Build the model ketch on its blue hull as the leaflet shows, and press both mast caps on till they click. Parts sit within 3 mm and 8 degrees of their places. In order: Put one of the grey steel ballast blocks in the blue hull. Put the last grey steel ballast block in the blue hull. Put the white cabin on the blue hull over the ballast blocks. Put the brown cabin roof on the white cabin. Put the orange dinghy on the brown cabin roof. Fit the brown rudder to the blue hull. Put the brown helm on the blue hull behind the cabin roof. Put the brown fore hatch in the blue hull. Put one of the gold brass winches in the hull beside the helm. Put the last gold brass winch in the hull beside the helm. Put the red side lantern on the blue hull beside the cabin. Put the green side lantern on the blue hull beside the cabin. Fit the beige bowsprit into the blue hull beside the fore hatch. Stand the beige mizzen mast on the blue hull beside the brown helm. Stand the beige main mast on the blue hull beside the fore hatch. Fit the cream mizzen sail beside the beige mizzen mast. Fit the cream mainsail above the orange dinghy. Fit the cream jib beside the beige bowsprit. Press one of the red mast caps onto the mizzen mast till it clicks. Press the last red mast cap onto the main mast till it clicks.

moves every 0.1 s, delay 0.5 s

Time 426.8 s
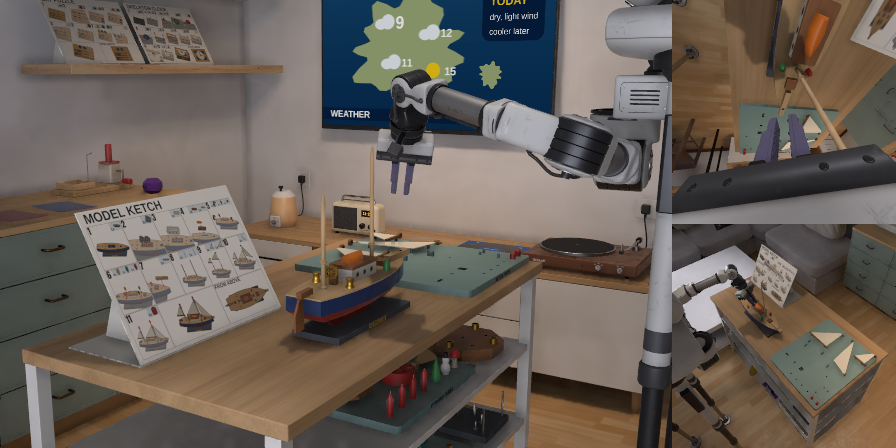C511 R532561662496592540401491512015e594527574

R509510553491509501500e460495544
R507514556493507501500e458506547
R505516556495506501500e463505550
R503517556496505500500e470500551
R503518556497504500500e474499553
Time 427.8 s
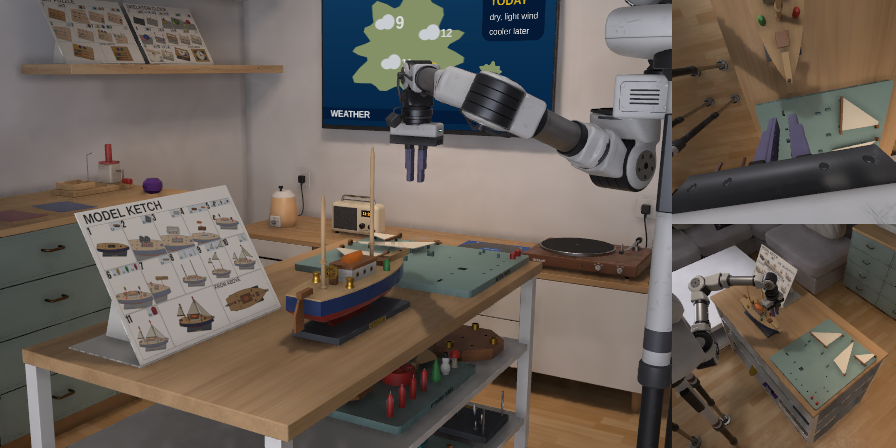C511 R543562700500600503414499551015e565512611

R497525554
R497525554
R497525553501500500500
R496525553
R496525554
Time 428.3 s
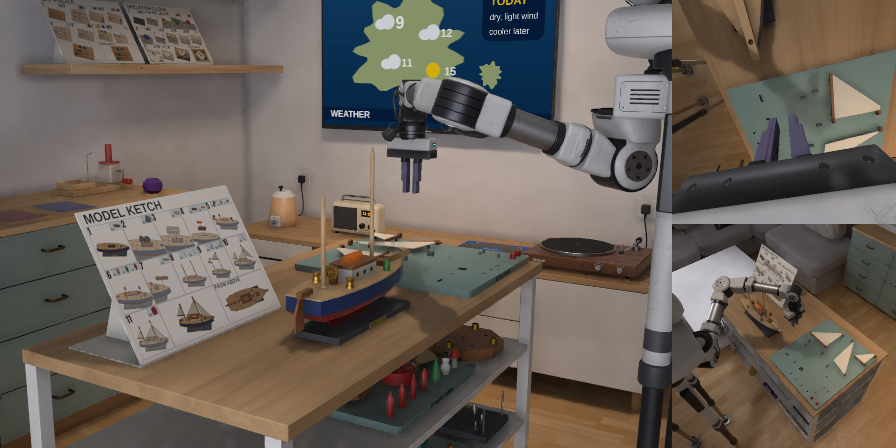C511 R543573728500600499415500553015e556515639

R496525554
R497526552
R497529544
R497532534
R497532519
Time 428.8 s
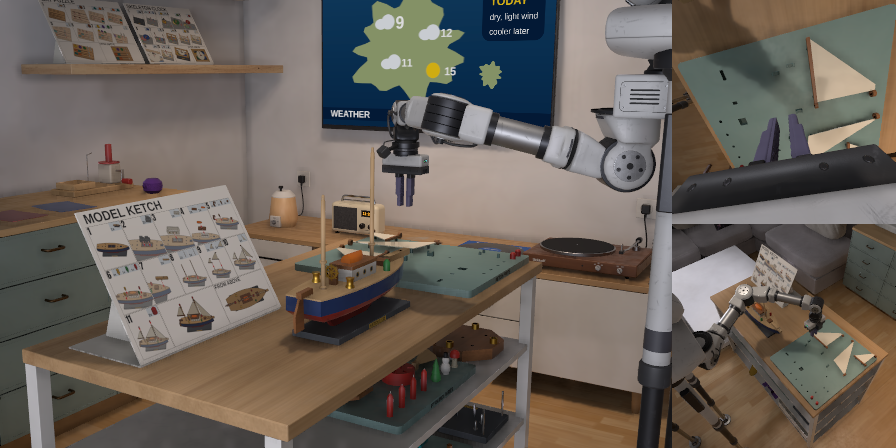C511 R541586755500600499416501554015e554523667

R498529507
R498517500
R499507499
hold
hold
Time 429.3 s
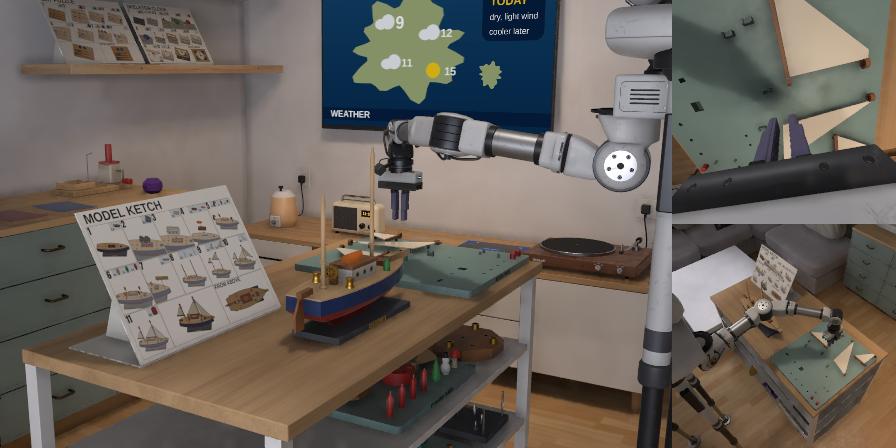C511 R540600780500600499416500554015e562535692

hold
B503496500
B507489500
B512480499
B517472499
